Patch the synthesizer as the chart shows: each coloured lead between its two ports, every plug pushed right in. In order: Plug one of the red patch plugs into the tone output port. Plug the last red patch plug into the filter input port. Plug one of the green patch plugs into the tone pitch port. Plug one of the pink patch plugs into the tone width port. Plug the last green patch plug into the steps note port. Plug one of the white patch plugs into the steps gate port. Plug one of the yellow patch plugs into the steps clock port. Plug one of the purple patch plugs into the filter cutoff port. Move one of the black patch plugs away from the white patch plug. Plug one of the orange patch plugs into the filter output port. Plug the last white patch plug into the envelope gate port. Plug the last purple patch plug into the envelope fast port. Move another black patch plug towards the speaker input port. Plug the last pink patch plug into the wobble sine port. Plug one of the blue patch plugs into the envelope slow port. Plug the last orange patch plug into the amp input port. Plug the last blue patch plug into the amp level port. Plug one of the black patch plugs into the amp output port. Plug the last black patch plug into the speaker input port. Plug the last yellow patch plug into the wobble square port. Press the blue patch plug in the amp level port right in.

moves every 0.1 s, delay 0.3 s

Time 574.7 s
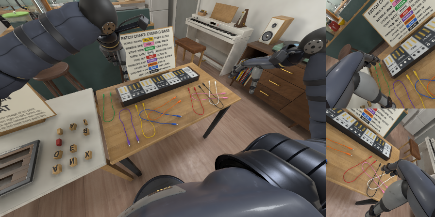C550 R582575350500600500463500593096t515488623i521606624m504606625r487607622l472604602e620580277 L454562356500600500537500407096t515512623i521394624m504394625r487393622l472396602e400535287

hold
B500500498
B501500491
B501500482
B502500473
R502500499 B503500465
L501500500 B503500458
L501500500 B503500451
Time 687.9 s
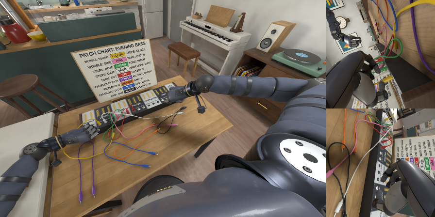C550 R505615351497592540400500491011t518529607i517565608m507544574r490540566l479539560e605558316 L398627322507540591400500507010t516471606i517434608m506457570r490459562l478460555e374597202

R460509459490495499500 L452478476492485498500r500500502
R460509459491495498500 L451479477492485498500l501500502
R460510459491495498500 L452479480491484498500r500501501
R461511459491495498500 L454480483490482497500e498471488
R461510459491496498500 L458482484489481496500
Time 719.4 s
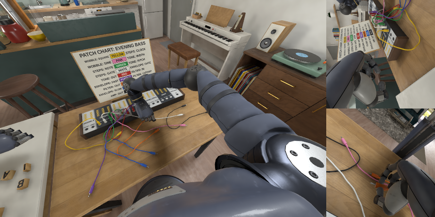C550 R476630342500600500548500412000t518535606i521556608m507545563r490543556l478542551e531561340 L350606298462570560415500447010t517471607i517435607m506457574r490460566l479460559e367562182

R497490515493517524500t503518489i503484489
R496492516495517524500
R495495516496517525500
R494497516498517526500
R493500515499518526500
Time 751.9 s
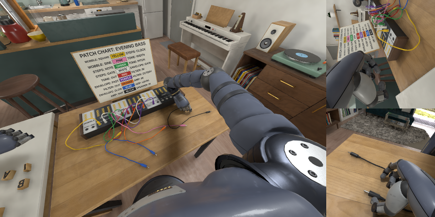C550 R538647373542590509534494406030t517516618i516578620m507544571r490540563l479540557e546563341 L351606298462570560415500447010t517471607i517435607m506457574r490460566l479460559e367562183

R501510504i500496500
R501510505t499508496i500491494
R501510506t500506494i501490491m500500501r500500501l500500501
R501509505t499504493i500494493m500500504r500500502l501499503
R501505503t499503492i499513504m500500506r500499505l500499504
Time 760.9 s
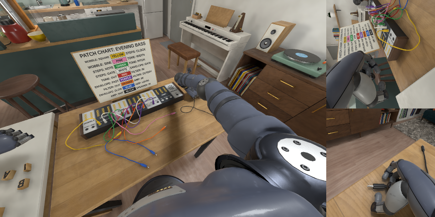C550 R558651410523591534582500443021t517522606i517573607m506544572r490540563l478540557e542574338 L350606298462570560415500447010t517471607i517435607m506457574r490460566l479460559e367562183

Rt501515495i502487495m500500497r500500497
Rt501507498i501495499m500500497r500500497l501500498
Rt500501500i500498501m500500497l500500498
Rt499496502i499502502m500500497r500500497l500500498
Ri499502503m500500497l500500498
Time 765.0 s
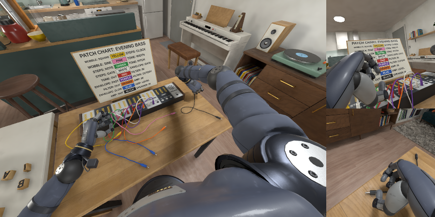C550 R558639409523591533582500443010t517529607i518565608m506543574r490541566l479539560e550563341 L441607324549548572530569434010t517471607i517435607m506457574r490460566l479460559e388613205

L549511525486504490500e516508551
L549513525484505493500
L547515525483505497500
L546516525483504501500
L546518525483504506500
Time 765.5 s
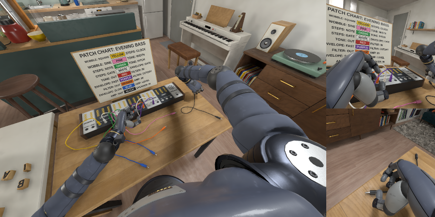C550 R558639409523591533582500443010t517529607i518565608m506543574r490541566l479539560e550562341 L470612336567549556540540417010t517471607i517435607m506457574r490460566l479460559e398619233

L545521525482503511500e531487557
L542524524482501516500e537483556
L539527522484500519500e545481550
L536531519485498519500e545477544
L530533517487496517500e540471541
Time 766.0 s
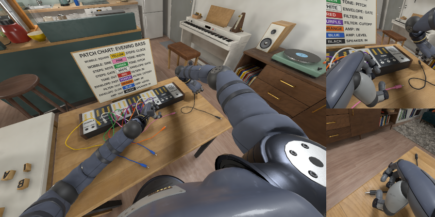C550 R558639409523591533582500443010t517529607i518565608m506543574r490541566l479539560e551562341 L496624349564570531532513406010t517471607i517435607m506457574r490460566l479460559e416614263

L520528513491495512500e529474530
L511520508495496507500e519482518
L504510503e509492508
Le502498502
hold
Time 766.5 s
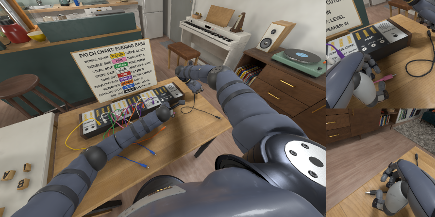C550 R557639409523591533582500443010t517529607i518565608m506543574r490541566l479539560e550562340 L510641358539591515535500406010t517471607i517435607m506457574r490460566l479460559e434602281

hold
L502506505e501495504
L503511509500501500500e502489509
L503514509500502500500e503488509
L502515506500502499500t500496500i500504501e503491507
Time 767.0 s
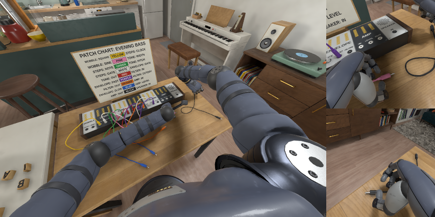C550 R558639409523591533582500443010t517529607i518565608m506543574r490541566l479539560e550563341 L511643359538591515536500407010t517471607i517435607m506457574r490460566l479460559e435600282

L501513503t501495500
L500510501i501505500
Lt500498500i501506500
Li501505500
L499503500t499499500i500505500
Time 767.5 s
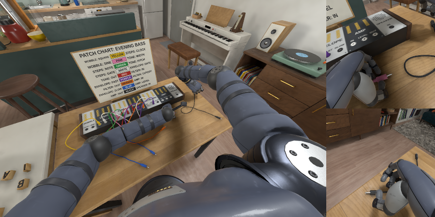C550 R558639409523591533582500443010t517529607i518565608m506543574r490541566l479539560e550562340 L512651362539591514534500406005t518467607i518438608m506457574r490460566l479460559e437597285

Lt500500498i500503498
Lt501492495i502508495m500500497r500500498l500500498
Lt502485491i503514491r500500497
L500499499t502484492i503514492m500500497l501500497
L500494499t501483491i502516491m500500497r500500497
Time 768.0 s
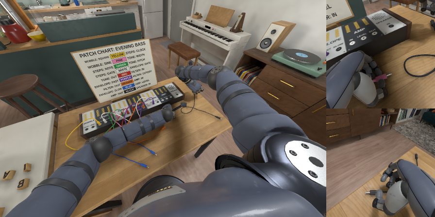C550 R558639409523591533582500443010t517529607i518565608m506543574r490541566l479539560e550563341 L512651362539591514534500406002t518466606i519443607m506457574r490460566l479460559e437597285

L500486500t501485492i503514492m500500497r500500497l501499498
L499480500t501489495i502510495m500500497l500500498
L500480500t501493497i501507497m500500497r500500497l500500498
L500485500m500500497l500500498
L500491500i501507496m500500497r500499497l500499498
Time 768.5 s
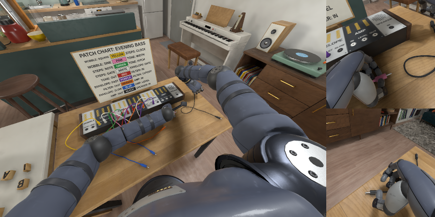C550 R558639409523591533582500443010t517529607i518565608m506543574r490541566l479539560e550562340 L512647362539591514534500406000t518465605i519444607m506456569r490460561l479460555e435596285

Lm500500497l500499498
hold
Lm500499498r500499499l500499499
L500500499500501500500e498497502
L499496495502505500500
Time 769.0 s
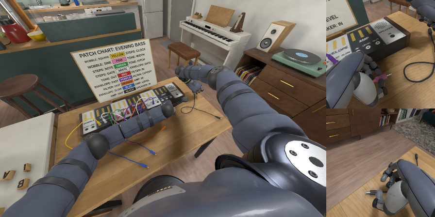C550 R558639409523591533582500443010t517529607i518565608m506543574r490541566l479539560e550562340 L512642362539591514534500406000t518465606i519444608m506456564r490459558l478459552e435594286

L496492490506509499500m500499500r500499499
L491488484510515498500
L487485478514520498500
L481484475517522499500t501492496i502508496r500499499
L475485473518522501500t501490494i502510494e446495479
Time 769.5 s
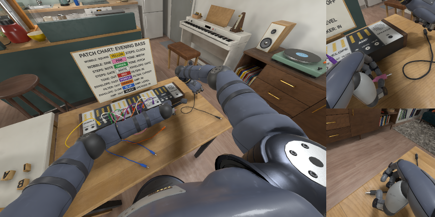C550 R558639409523591533582500443010t517529607i518565608m506543574r490541566l479539560e550562340 L511639359541590515524506403000t518465606i519444608m506455563r490458557l478458551e425594285

L469485472520521503500t501488493i502511493e445493475
L464486471521520505500t501486493i502513492e447494468
L459488470521518507500t502485492i503515491e450494462
L456489470521516508500t502483490i502516489e453493457
L453491472521513510500e457493454
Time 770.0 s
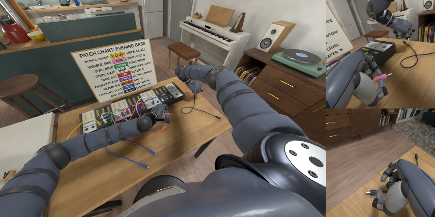C550 R558639409523591533582500443010t517529607i518565608m506543574r490541566l479539560e550562340 L498630345547584528484539409000t518465606i520444608m506455563r490457556l478458551e396593272

L451492475521512512500e462492451
L450494477520511514500e467491449
L449495478520509515500e473491448
L449497480520509517500e479493447
L449498482519509519500
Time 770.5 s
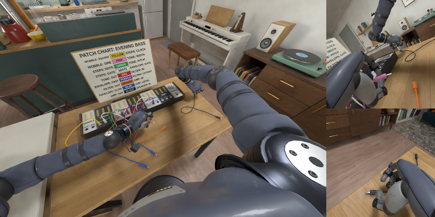C550 R558639409523591533582500443010t517529607i518565608m506543574r490541566l479539560e550563340 L473624331541577548452563439000t518465606i519444608m506455563r490457556l478458551e374588246

L448499485518508520500
L448499487518508520500
L448500490517509521500
L449502492516509522500
L451503497516510522500
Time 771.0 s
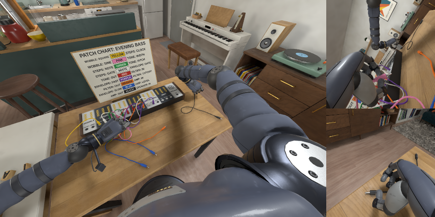C550 R558639409523591533582500443010t517529607i518565608m506543574r490541566l479539560e550562341 L443622322525567570423558473000t518465606i519444608m506455563r490457556l478458551e367587217

L453504501516511522500
L455505506516511521500
L456506510515511519500
L460508518512508516500t502485491i503514490
L465509524509503511500t502488493i503512492l500500499
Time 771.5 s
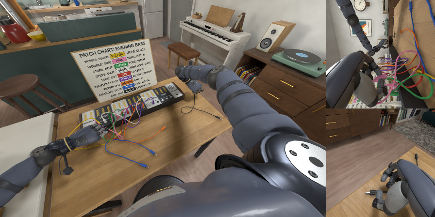C550 R558639409523591533582500443010t517529607i518565608m506543574r490541566l479539560e550562341 L416623320516550585403524504000t518465606i519444608m506455563r490457556l478458551e367585207

L474508523505499506500t502486492i503513491
L484505518502497502500t501490495i502510495m500500499
L493502509500497501500t501492496i502508496
L498501502t500492496
Li501509495
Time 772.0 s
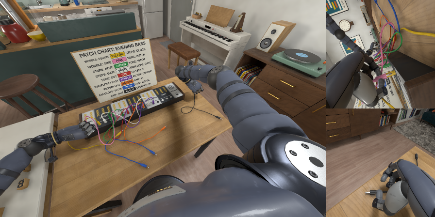C550 R558639409523591533582500443010t517529607i518565608m506543574r490541566l479539560e551562340 L397627330514538592401501515000t518465606i519444607m506455563r490457556l478458550e369591215

Lm500500501
hold
hold
hold
L501500500
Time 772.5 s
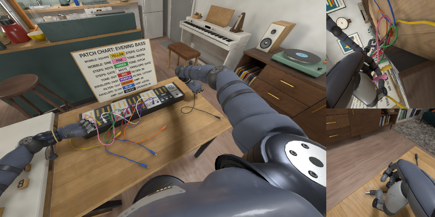C550 R558639409523591533582500443010t517529607i518565608m506543574r490541566l479539560e550562341 L396627332512538592401501513001t517465606i519444608m506455562r490457556l478458550e369590216

L502500499501500500500
L503502499
L502504500
L501504500
L500504500
L500505500
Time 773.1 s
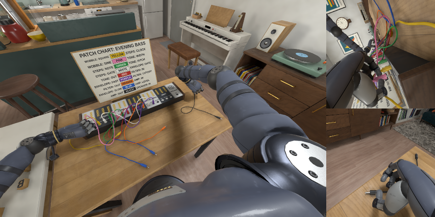C550 R558639409523591533582500443010t517529607i518565608m506543574r490541566l479539560e550562341 L397628332512537592401500513001t517465606i519444608m506455563r490457556l478458550e369591216

L500505500
hold
hold
hold
Lt502490495i502510495
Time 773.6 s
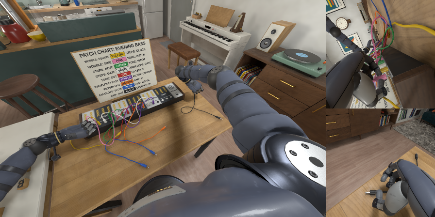C550 R558639409523591533582500443010t517529607i518565608m506543574r490541566l479539560e550562341 L397630332512537592401500513001t517465606i519444608m506455563r490457556l478458550e370592216

L500502500t502487494i502512493
L499504500t502486493i503514492
L498507500t502484491i502515490
L496510500t503482490i502517489
L496511500t504482489i503518488
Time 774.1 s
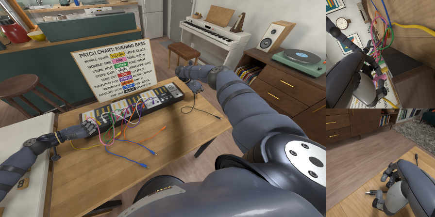C550 R558639410523591533582500443010t517529607i518565608m506543574r490541566l479539560e550562341 L397630332512537592401501513000t517465606i521444608m506455563r490457556l478458550e370592216

L496510500
L496510500
L495511500
L495511501
L497509501
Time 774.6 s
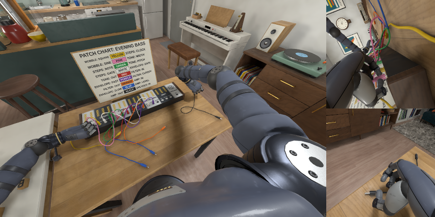C550 R557639410523591534582500443010t517529607i518565608m506543574r490541566l479539560e550563341 L395632332512536592401501513000t516464605i519444608m506455563r490457556l478458550e370594217

L498509500
L499510500
hold
L498510499
L497510499
hold
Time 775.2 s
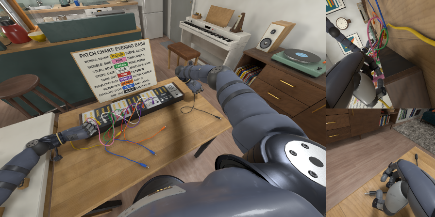C550 R557639410523591534582500443010t517529607i518565608m506543574r490541566l479539560e550562341 L395633332512536592401501513000t516464605i519444608m506455563r490457556l478458550e370594217

hold
R494496495500503499500 L499505500t504483490i504518488l500500501
R489493487500508499500 L500500500t504488494i503512492m500501503r500501502
R481491476500514500500 L500500500t502498499i500500497m500502507r500502506l501501503
R474490466500518500500 L500500499t501506501i499492500m500501509r500503507l501502507
R471491459500517500500 L500500497t501507501i499491500m500500504r500501507l501502504
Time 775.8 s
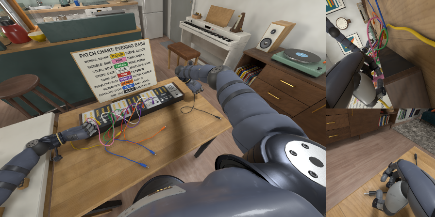C550 R556637408525591533580500440010t517529607i518565608m506543574r490541566l479539560e550561341 L395633332512537592401501513000t516464605i519444608m506455563r490457556l478458551e370594217

R469495456499516500500 L499498493t501508501i499491500m500500502
R469496455499515500500 L497495485t500503500i499497500m500500502r500500502l500500502
R468498455499514500500 L495492477500499500500m500500504r500500502l500500502
R468499454500513501500 L489486471498496500500i500501500
R468499454500512501500 L482481468496493500500i500501500l500500502
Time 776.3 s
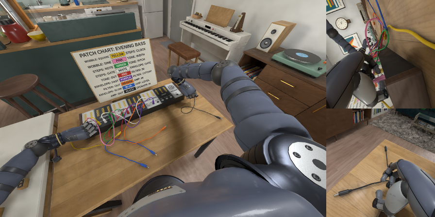C550 R542633387533591524559500419010t517529607i518565608m506543574r490541566l479539560e553557341 L396633329512537592401500513012t518472606i517434607m506456571r490460565l479460556e370592213

R468499454499511500500e494496501 L473477469493489500500
R468501454499511500500e488493502 L465474473491485500500
R468502455499512500500e489496501 L460474477491484500500
R468502455499512501500 L458475479491484499500
R468502455499511501500 L457475481491484498500
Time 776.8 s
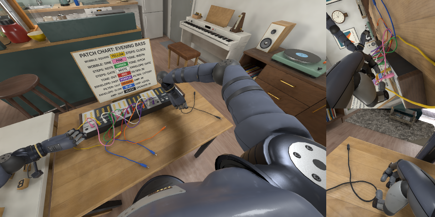C550 R524632362538591517540500408010t517529607i518565608m506543574r490541566l479539560e552555341 L385623313499545589400501498011t517472606i517435608m506456574r490460566l478460559e364572196

R468502454499511501500 L457476482490483497500
R468503454500511500500 L459478484490481496500
R468503455500511500500 L465482487490481496500
R468504455499512501500 L476488492491484497500
R468504455499512501500 L487494496494489497500
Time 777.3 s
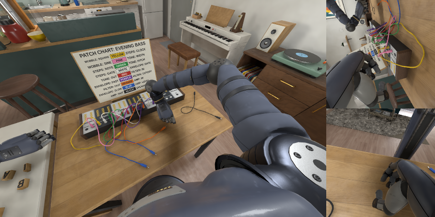C550 R507633337540591508520500402010t517529607i518565608m506543574r490541566l479539560e546557341 L360610302474561575406501467011t517472606i517435608m506456574r490460566l478460560e363544189

R468505455499512501500 L496498499497494498500
R468506455500513501500e484516496 L499499500
R468507455500514500500e485515496
R468508456500515501500
R470511458500516501500
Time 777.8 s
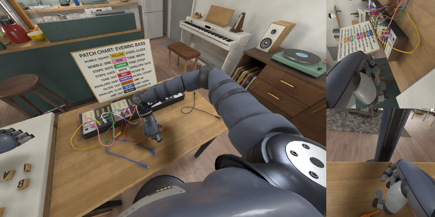C550 R489635312541591499498500400010t517529607i518565608m506543574r490541566l479539560e537564340 L351606298463571560415501447011t517472606i517435608m506456574r490460566l478460560e364535190

R473513461499516501500
R480513471499512501500
R487511481500507501500
R494506491500504501500
R498502497
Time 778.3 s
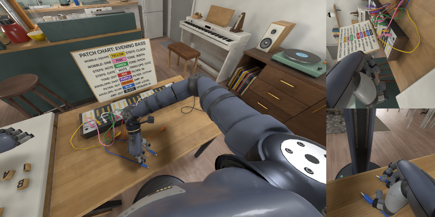C550 R473640289540591487471500404010t517529607i518565608m506543574r490541566l479539560e528570337 L351606298463571560415501447011t517472606i517435608m506456574r490460566l478460560e364534190

hold
hold
R501505496
R502511492
R502515491501501500500
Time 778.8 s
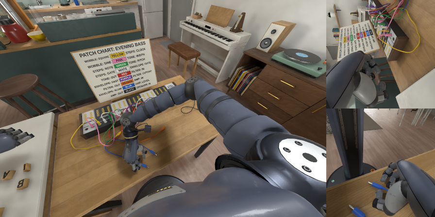C550 R470643285538591486466499406010t517529607i518565608m506543574r490541566l479539560e527572337 L351606298463571560415501447011t517472606i517435608m506456574r490460566l478460560e364535190

R501516493t500504500i500496500
R501514496t500505500i500495500
R500510499i500495500
R500505500i500495500
Ri500495500
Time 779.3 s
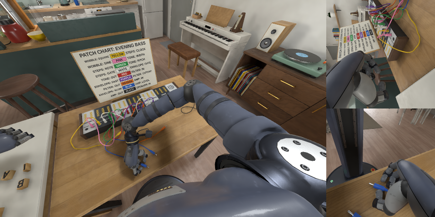C550 R471649281538591486465500406007t517531607i518563608m506543574r490541566l479539560e526576335 L351606298463571560415501447011t517472606i517435608m506456574r490460566l478460560e364535190

Rt499502500
Rt499499500i500500501
Rt500505497i501495497m500500499r500500498l500500499
Rt501512493i503489493m500500497r500500497l500500497
R501499501t501517490i503485490
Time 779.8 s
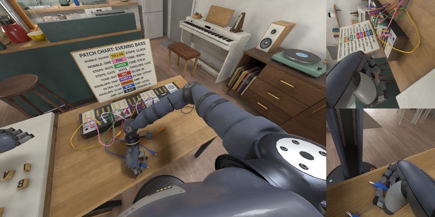C550 R471651281538591486465500406002t518534606i518558608m506543574r490541566l479539560e526576335 L351606298463571560415501447011t517472606i517435608m506456574r490460566l478460560e364535190

R501494500t501515492m500500497r500500497l501500497
R500486500t502515492i499486492m500500497r499500497
R500480500t502510495i500490495m500500497l501501498
R500480500t502506497i500493497m500500497r500500497l500500498
R500485500m500500497l500500498
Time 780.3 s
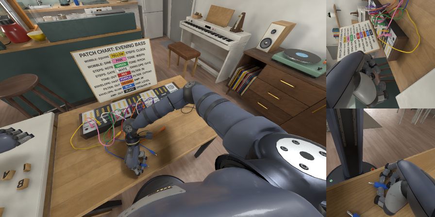C550 R471649281538591486465500406000t517536605i520556606m506543571r491540562l479539556e527575336 L351606298463571560415501447011t517472606i517435608m506456574r490460566l478460560e364535190

R500492500m500500497r500501497l500500498
Rm500500497r500501497l500501498
hold
Rm500501498r500501498l500501499
R501499501
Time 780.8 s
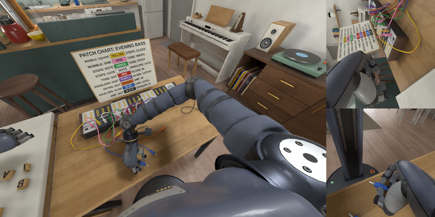C550 R471641281538591486465500406000t518535605i519556607m507543566r490541558l479540553e527571337 L351606298463571560415501447011t517472606i517435608m506456574r490460566l478460560e364535190

R507495505501500502500
R514491511502501506500m500501499r499501499l500501499
R523485520504502512500
R531480528506503516500
R533479534507503518500
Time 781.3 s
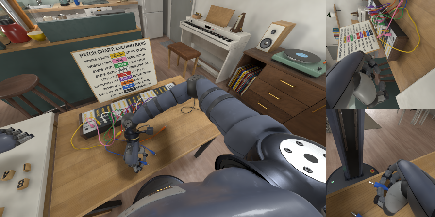C550 R474639284534593487464500407000t518535605i519556607m507544563r490542556l478541551e533569339 L351606298463571560415501447011t517472606i517435608m506456574r490460566l478460560e364535190

R532481538508503520500t502508496
R528482541509504520500t502510495i502491495
R526484544509504520500t502512494i502489494
R523487546510503520500t501511495i502490495r500501500
R520489548510503520500t501508497i501492496
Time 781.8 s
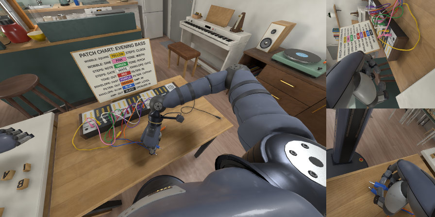C550 R489629303499600501458500409000t518535605i519556607m507545563r490543556l478542551e571559337 L351606298463571560415501447011t517472606i517435608m506456574r490460566l478460560e364535190

R517491549510504520500t502509495i502491494
R514493551511504520500t501507497i501493496
R510495552511503520500
R506497552512503520500
R501499552513504521500t502509495i502491495
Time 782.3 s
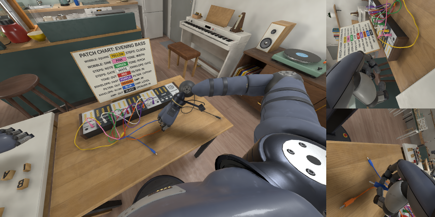C550 R498623331462590521452500412000t519535606i519556607m507545563r490543556l478542551e598559322 L351606298463571560415501447011t517472606i517435608m506456574r490460566l478460560e364535190

R497502552514504522500t502508496i502492496
R491505550515504523500t502510495i502491494
R485508547515504522500t502512494i502489493
R479511542512504518500t502513493i502487492e479530508
R474513535509503514500t502515492i503486491e473529510
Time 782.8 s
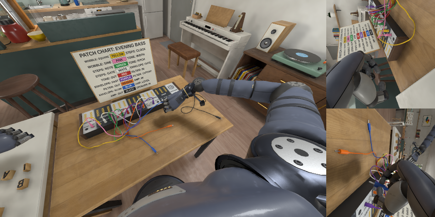C550 R497621361433560543446500416000t519535606i520556607m507545563r490543556l478542551e601567318 L351606298463571560415501447011t517472606i517435608m506456574r490460566l478460560e364535190

R476511524506502508500t502517491i503485490
R482508514503501503500
R490503506t502518490i503483489
Rt501513493i502486492
Rt501509496i501490495m500500499r500500499
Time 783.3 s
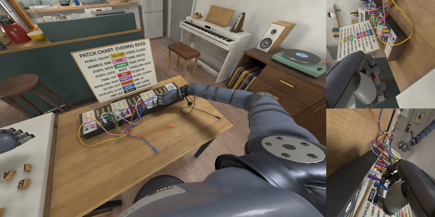C550 R485627378425538554442500419000t519536606i519556608m507545563r490543556l478542551e589580322 L351606298463571560415501447011t517472606i517435608m506456574r490460566l478460560e364535190

Rt501507496i501491495
hold
Rm500500501
R500500500
hold
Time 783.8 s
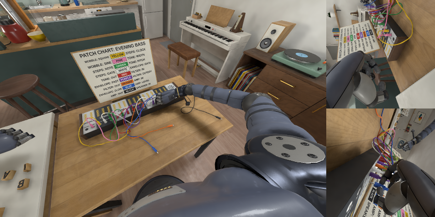C550 R485627378425538554442500419000t518535606i519556608m507545562r490543555l478542550e588580323 L351606298463571560415501447011t517472606i517435608m506456574r490460566l478460560e364535190

hold
R499502500
R498503500
R499504500
R500504500
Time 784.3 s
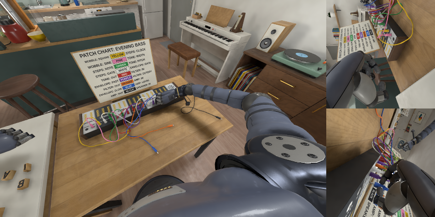C550 R484627378425538554442500419000t518535606i519556608m507545563r490543555l478542550e588581323 L351606298463571560415501447011t517472606i517435608m506456574r490460566l478460560e364535190

R500504500
R500505500
hold
hold
hold
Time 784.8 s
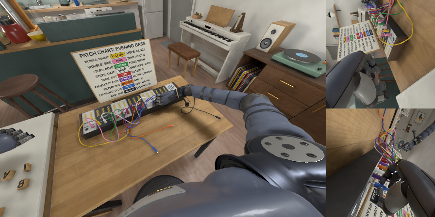C550 R484630378425538554442500419000t518535606i519556608m507545563r490543555l478542550e587582323 L351606298463571560415501447011t517472606i517435608m506456574r490460566l478460560e364535190

hold
hold
R501503500
R502505500
R502508501t502509496r500500501
R502510502t502511495i502489494
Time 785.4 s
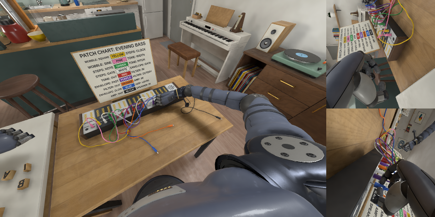C550 R484630378425538554442500419000t518535606i519556608m507545563r490543555l478542550e587582323 L351606298463571560415501447011t517472606i517435608m506456574r490460566l478460560e364535190

R503510502t503513494i503488492
R504510502t503515493i503486491
R504510503t504516491i504484489
R503510504t504517490i504482488
R502511504
